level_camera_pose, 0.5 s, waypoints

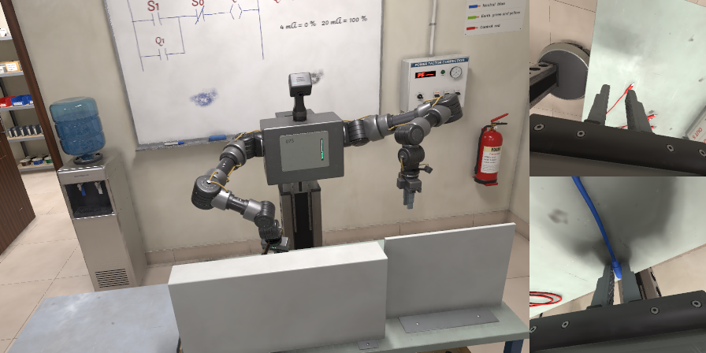R -19 944 1378, 16 88 45, -94 0 33, 12. L 506 749 1372, 0 100 0, 9 0 -100, 24. Base. Camera 960, -4 39 92, 100 9 0
R495736595516588545406500533012 L627687593500600500509500400024 B500500500

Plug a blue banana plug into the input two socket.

R497726593523588542413500549000
